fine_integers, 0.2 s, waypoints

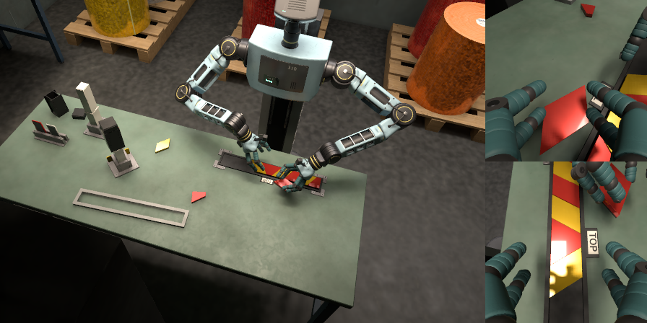R 366 10 80, -1 57 -82, 100 3 0, 90, tips 19 -53 131, 19 53 131, -19 53 131, -19 -53 131. L 448 129 74, 46 -64 -62, -81 -58 0, 45, tips 19 31 131, 19 -30 131, -19 -32 131, -19 32 131. Base. Camera 1286 153 1297, -58 -14 -80, -30 95 5
36617,962,7973,-18456,-18928,-5838,8952,1857,-5286,13132,1857,5286,13101,-1857,5297,13134,-1857,-5295,13112,44763,12938,7429,22348,-11495,10902,4489,1857,3076,13090,1857,-3032,13118,-1857,-3220,13123,-1857,3222,13130,0,0,0

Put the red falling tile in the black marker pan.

36635,956,9325,-18642,-18782,-5880,8078,1857,-4886,13132,1857,4786,13101,-1857,4897,13134,-1857,-4795,13112,44764,12927,7438,22344,-11488,10903,4515,1857,3098,13093,1857,-3069,13122,-1857,779,11526,-1857,-779,11532,4,3,0
